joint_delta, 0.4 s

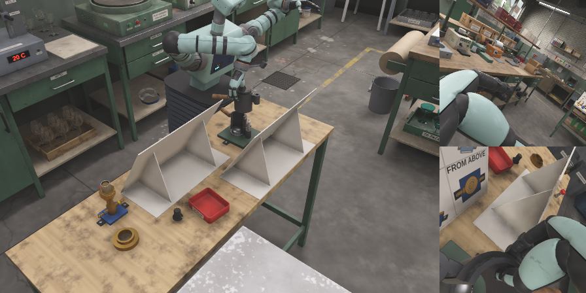R joints 149 80 -121 104 -121 129 -95, 482 -325 211, 0 19 -98, -1 -98 -19, 5, tips 13 28 104, 17 46 105, 3 46 105. L joints 20 101 50 142 -151 106 -65, 421 295 391, 88 -43 -20, -45 -89 -6, 81, tips 13 10 103, 18 -89 104, 3 -89 105. Torso joints 162. Base. Camera 1299 -1374 1000, -52 59 -62, 75 66 0

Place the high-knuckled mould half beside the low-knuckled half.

R454572493569467448524495t503535481i499477487m501487493 L499499500501498501499500 B500500500
